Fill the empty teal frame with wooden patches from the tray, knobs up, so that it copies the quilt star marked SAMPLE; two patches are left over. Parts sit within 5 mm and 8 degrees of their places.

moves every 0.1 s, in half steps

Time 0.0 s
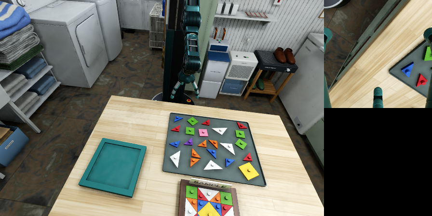C547 R538658434500600500504500400148t500416653i573542653m427542653e541575477

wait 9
R500500496498500501500
R500494477487502500500t500506500i495497500m505497500
R498488454475504501500t500512500i490494500m510494500
R496476438467506502500t500511500i490494500m510494500
R496462427463508503500t500509500i491495500m509495500
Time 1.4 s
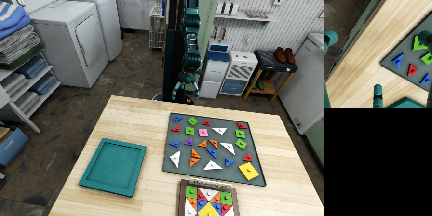C547 R537655425499599485501485401131t500426653i564537653m436537653e541579480

R497446424462510501500t500506500i491495500m509495500
R495434425462512501500t500505500i491495500m509495500
R494422427462514501500t500505500i491495500m509495500
R491416431464516501500t500507500i497498500m503498500
R491410435465516498500t500508500i497498500m503498500
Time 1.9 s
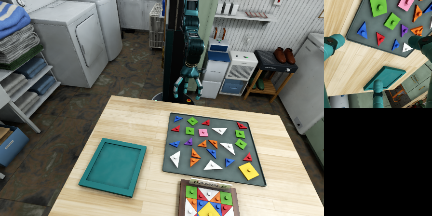C547 R536640407494590457493457410108t500434653i552530653m448530653e541581482

R487406438467516497500t500499500i495497500m505497500
R483404444469516497500t500507501i483490499m517490499
R480402448471516496500t500501500i500500499m500500499
R478400453473518495500t500507500i497498500m503498500
R471398457474518495500t500500499i508505500m492505500
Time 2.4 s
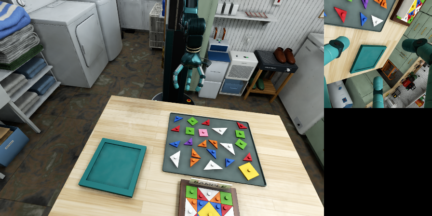C547 R531612391488574434478433429092t500442653i545526652m455526652e539577479

R462398463476520494500i505503500
R452402469478522493500
R438412476481526494500
R422424487485528493500
R407452503489532489500
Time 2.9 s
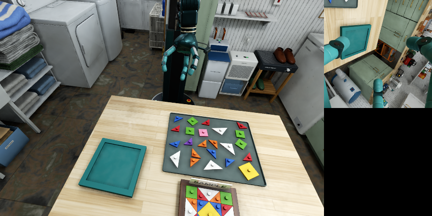C547 R517588383476562426461424449099t500442653i550529652m450529652e533570475

R396476518493536488500
R391494528498536488500
R391500535500536487500
R393506540501538487500
R397506543501538485500
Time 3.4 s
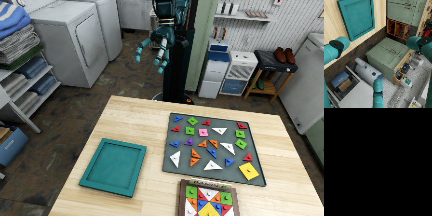C547 R489586391461564434438429467099t500442653i550529652m450529652e520569477

R401506548499538485500
R402506552499538485500
R406508557500536487500
R407504559500536487500
R410506562501536485500
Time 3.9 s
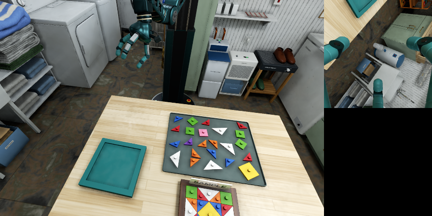C547 R464587405450570449423437491099t500442653i550529652m450529652e507569483

R413506565501538485500
R415506569499538485500
R420506571499536485500
R423506574499536485500
R426506577499538485500
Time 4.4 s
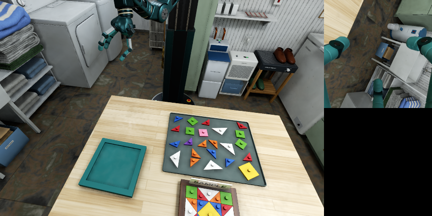C547 R443589423446577465416449518099t500442653i550529652m450529652e496568490

R430508580499538485500
R434508580499536485500
R439506581498536484500
R442506584496538484500
R444504585496536484500
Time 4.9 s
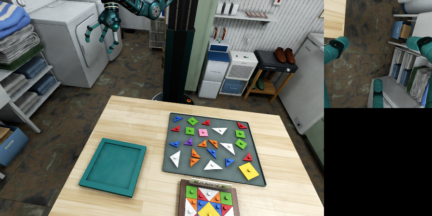C547 R426591444448584482420461546099t500442653i550529652m450529652e486568500

R448506588497536486500
R452504589497536486500
R458506588498536484500
R461504589496536482500
R464504591496536484500
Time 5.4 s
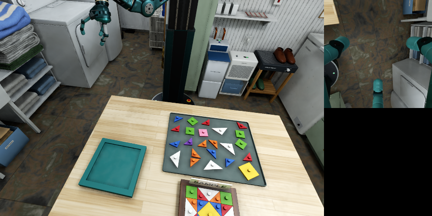C547 R414593467457590494435473571099t500442653i550529652m450529652e478568511

R468504591496536484500
R472504590496536484500
R474502591494536483500
R479502591494536483500
R483500592494536483500
